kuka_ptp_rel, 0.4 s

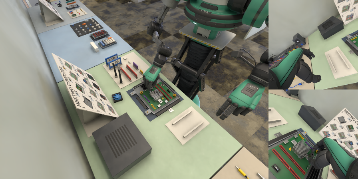R joints 17 21 -47 110 -3 -76 48, 439 -30 55, 7 1 -100, 99 8 7, 11, tips 16 29 124, 16 66 125, 6 45 70, -10 42 62, -21 41 56. L joints -7 57 12 129 49 -78 26, 413 329 212, 0 -1 -100, -100 1 0, 68, tips 16 -5 125, 23 -88 126, 6 -89 126, -10 -40 66, -21 -39 59. Torso joints 382. Base. Camera 846 295 703, -39 -47 -79, -72 69 -5

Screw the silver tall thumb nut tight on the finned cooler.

R: GRIP(0.0)
R: SET_thumb({thumb_x -9.9, thumb_y 9.0, thumb_z 0.2})
R: SET_index({index_x 8.5, index_y -9.1, index_z -0.4})
L: GRIP(68.3)
